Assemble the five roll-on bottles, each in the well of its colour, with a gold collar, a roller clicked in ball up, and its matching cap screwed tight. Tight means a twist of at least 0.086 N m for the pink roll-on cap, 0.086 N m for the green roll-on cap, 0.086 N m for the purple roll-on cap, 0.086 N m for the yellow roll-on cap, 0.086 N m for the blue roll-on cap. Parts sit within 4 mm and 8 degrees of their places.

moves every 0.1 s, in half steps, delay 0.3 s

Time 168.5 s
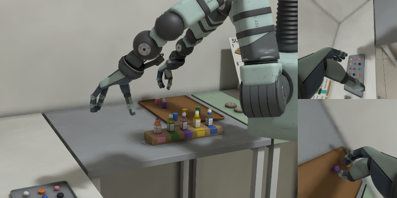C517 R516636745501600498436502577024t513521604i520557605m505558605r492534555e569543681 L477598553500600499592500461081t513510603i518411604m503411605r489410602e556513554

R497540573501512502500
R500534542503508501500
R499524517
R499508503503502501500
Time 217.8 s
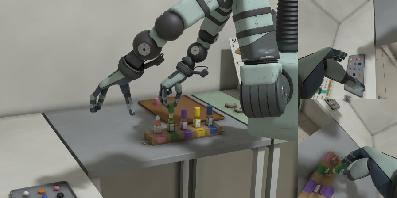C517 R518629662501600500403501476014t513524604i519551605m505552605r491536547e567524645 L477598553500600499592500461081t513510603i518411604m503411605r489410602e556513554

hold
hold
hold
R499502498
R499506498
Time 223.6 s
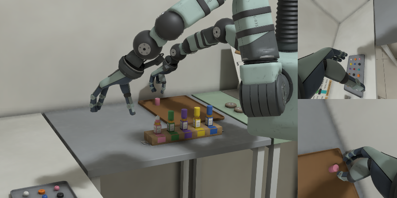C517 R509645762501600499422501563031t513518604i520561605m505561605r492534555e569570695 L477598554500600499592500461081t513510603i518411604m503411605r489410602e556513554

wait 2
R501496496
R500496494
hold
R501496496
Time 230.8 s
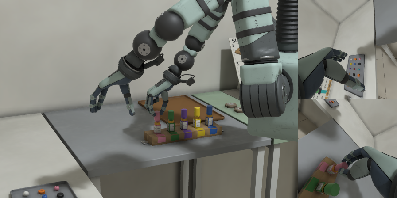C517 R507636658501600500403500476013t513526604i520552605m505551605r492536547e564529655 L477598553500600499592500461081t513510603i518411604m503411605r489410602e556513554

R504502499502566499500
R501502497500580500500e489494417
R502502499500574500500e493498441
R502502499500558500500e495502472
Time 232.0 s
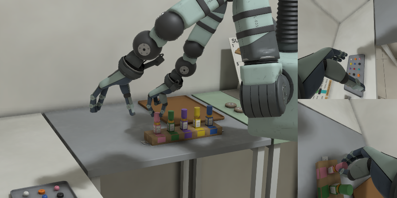C517 R507637658500600500410501544013t513526604i520552605m506552605r492536547e562527638 L477598553500600499592500461081t513510603i518411604m503411605r489410602e556513554

R503502501i500501500m500501500
R503498501t500499500i500501500m500502500
R503486501t500497500i500503500m500503500
R502472499t500494500i500507500m500507500r500499502
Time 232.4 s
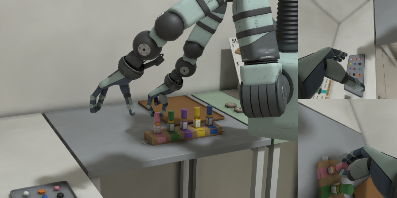C517 R507637658500600500411501546017t512524604i520553605m505553605r492536547e562527638 L477598553500600499592500461081t513510603i518411604m503411605r489410602e556513554

R502468499i500505500m500506500r500499504
R504472499t501498500m500504500r500499504
R504484499r500499505
Rr500499504
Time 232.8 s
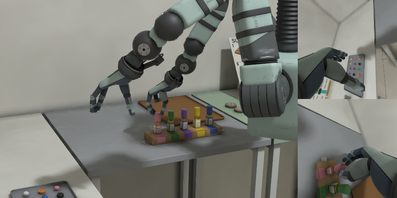C517 R507634658501600500411501546025t512520604i520558605m505557605r492536548e563525637 L477598553500600499592500461081t513510603i518411604m503411605r489410602e556513554

R501498502r500499504
hold
hold
R503498501
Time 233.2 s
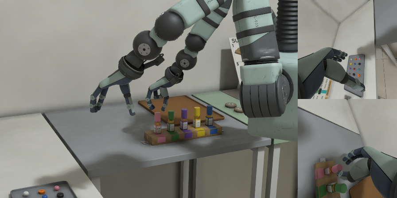C517 R507631658501600500411501546028t513519604i520560605m505560605r492534553e566523637 L477598553500600499592500461081t513510603i518411604m503411605r489410602e556513554

R504498505 B500502500
R503500508 B499504500
R503500509 B499506500
R504498511 B499507500
R505498515 B498508500
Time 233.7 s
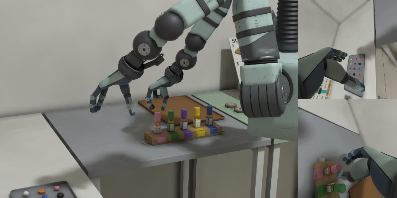C517 R507631659501600499411501546028t513519604i520560605m505560605r492534555e566523637 L477598553500600499592500461081t513510603i518411604m503411605r489410602e556513554

R506500519 B498510500
R507500521 B498511500
R508498523 B498512500
R505498526 B497513500
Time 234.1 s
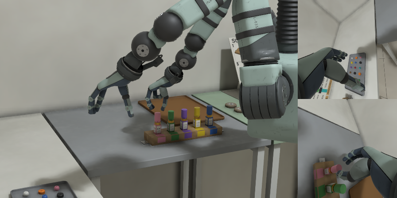C517 R507631658501600500411501546028t513519604i520560605m505560605r492534555e566523636 L476599550500600499592500461081t513510603i518411604m503411605r489410602e555513551

R507498527 B497514500
R507500527 B497515500
R508498531 B497516500
R509498533 B497516500
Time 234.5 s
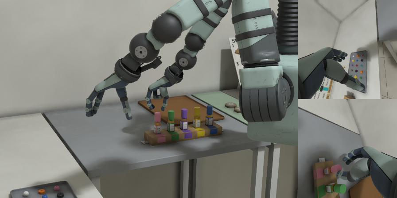C517 R507631658501600500411501546028t513519604i520560605m505560605r492534555e566523635 L475598544500600499592500461081t513510603i518411604m503411605r489410602e554513546

R509498533 B497516500
R509500533 B497517500
R509500533 B497517500
R507498532 B497517500
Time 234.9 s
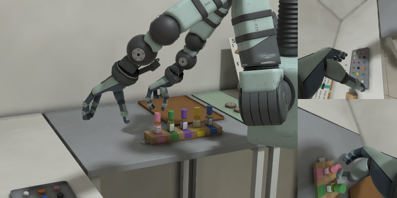C517 R507631658501600500411501546028t513519604i520560605m505560605r492534555e566523634 L474598538500600499592500461081t513510603i518411604m503411605r489410602e553513539

R507498532 B497516500
R509500533 B497516500
R508500531 B497516500
R508498529 B497515500
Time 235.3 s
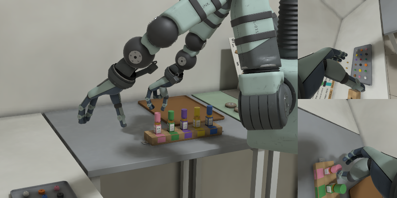C517 R507631658500600499411501545028t513519604i520560605m505560605r492534555e566524632 L472598531500600499592500461081t513510603i518411604m503411605r489410602e551513532

R507498527 B497514500
R509498527 B497514501
R508498525 B497513500
R505498521 B498511500
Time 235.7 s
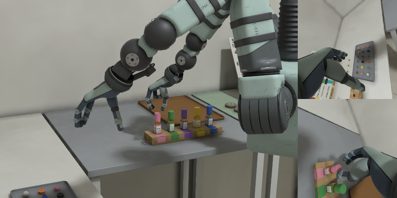C517 R507631658500600499411501546028t513519604i520560605m505560605r492534555e566525630 L471598524500600499592500461081t513510603i518411604m503411605r489410602e550513526

R505500520 B498510500
R506500517 B499509500
R505498513 B499507500
R504498511 B499506500
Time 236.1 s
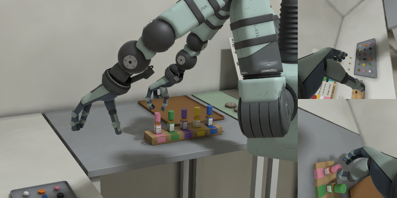C517 R507631658500600499411501546028t513519604i520560605m505560605r492534555e566525629 L470598519500600499592500461081t513510603i518411604m503411605r489410602e549513520

R503498509 B499504500
B499503500
hold
hold
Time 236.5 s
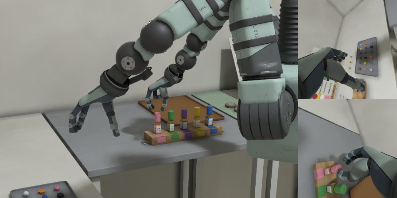C517 R507631658500600499411501546028t513519604i520560605m505560605r492534555e566526627 L469598516500600499592500461081t513510603i518411604m503411605r489410602e548513517

hold
R502496499500496500500
R502494499500490500500
R502494499500482500500
R502496499500474500500
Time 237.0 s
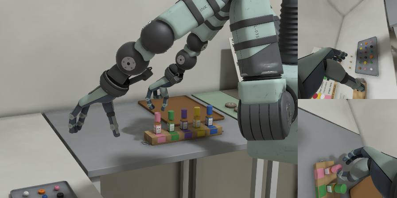C517 R507631658500600499411501546028t513519604i520560605m505560605r492534555e566526627 L469598515500600499592500461081t513510603i518411604m503411605r489410602e548513516

R503498501500468500500
R503500501500464500500
R502502499500464500500
R502502499500466500500
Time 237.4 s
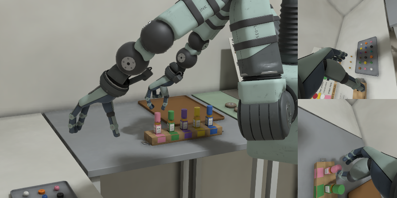C517 R507630658501600499406501534028t513519604i520560605m505560605r492534555e568526630 L469598515500600499592500461081t513510603i518411604m503411605r489410602e548513516

R501504497500470500500
R502506499500476500500
R502506499500482500500
R502506499500486500500
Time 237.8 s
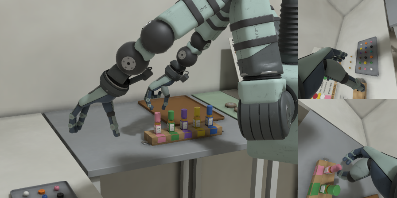C517 R507630658501600500400501509028t513519604i520560605m505560605r492534555e571529635 L469598516500600499592500461081t513510603i518411604m503411605r489410602e548513516

R501504497500474500500
R501500497500454500500
R501498497500430500500
R502500499500412500500
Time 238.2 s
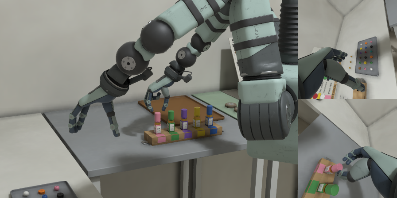C517 R507632658501600500400501494028t513519604i520560605m505560605r492534555e571531638 L469598516500600499592500461081t513510603i518411604m503411605r489410602e548513516

R502500499500404500500
R501498497500402500500
R501498497500402500500
R501498497500402500500
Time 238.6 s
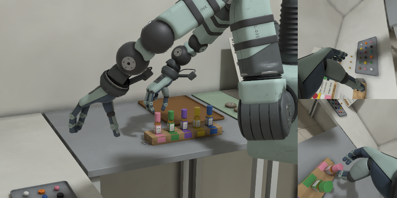C517 R507632658501600500413501450028t513519604i520560605m505560605r492534555e569537644 L469598516500600499592500461081t513510603i518411604m503411605r489410602e548513516

R503500497499402498500
R503500497499404498500
R504500499502402499500
R504498499502402499500
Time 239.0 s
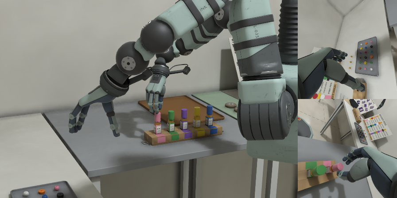C517 R507632658500600501468500405028t513519604i520560605m505560605r492534555e562552651 L469598516500600499592500461081t513510603i518411604m503411605r489410602e548513516

R503498497501402497500e455536473
R502498495501406497500e454506459
R502496495500420500500e460492457
R502496495500440500500
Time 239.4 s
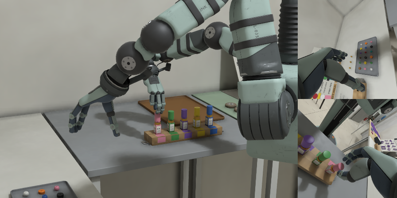C517 R507632659499600501538501408028t513519604i520560605m505560605r492534555e555568652 L469598516500600499592500461081t513510603i518411604m503411605r489410602e548513516

R503496497502466499500e483500480
hold
hold
hold
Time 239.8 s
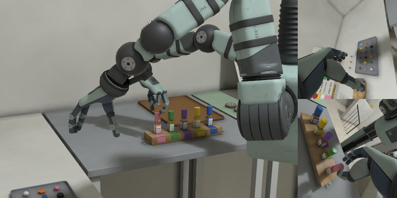C517 R507632658500600500582500443028t513519604i520560605m505560605r492534555e547568645 L469598515500600499592500461081t513510603i518411604m503411605r489410602e548513516

hold
hold
R504500499
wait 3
R506512498500498500500e496500495
R506524500500496500500e490506491
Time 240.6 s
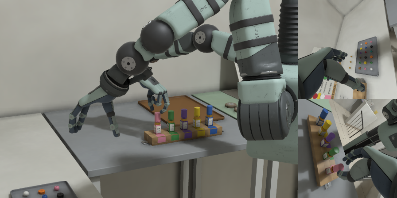C517 R507632658500600501585501448028t513519604i520560605m505560605r492534555e546568644 L469598516500600499592500461081t513510603i518411604m503411605r489410602e548513516

R504526499e491510492
R502522499t500501500i500498500m500498500
R502512499500502500500t500504500i500495500m500495500
R504504499500504500500t500508500
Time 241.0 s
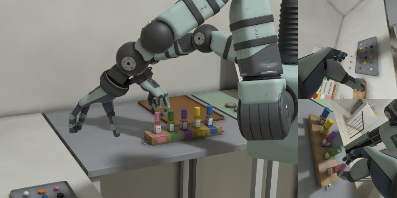C517 R507636659500600501586500449028t513519604i520560605m505560605r492534555e546568643 L469598516500600499592500461081t513510603i518411604m503411605r489410602e548513516

Rt500504500i500495500m500495500
R503498497t500503500i500494500m500495500
Rt500499500i500499500m500499500
R501498497500504500500t500506499i499498499m500498499
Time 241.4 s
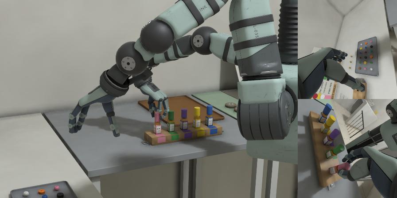C517 R507638659500600501585500448019t513524604i520555605m505556605r492534555e545569642 L469598516500600499592500461081t513510603i518411604m503411605r489410602e548513516

R502498499500524500500t501513496i499496498m500495497r500500498
R504500499501550502500t501517495i499494498m499493497
R504498499501578502500t501515495m499492497r500500497
R506498498500596500500i499493498m499491497
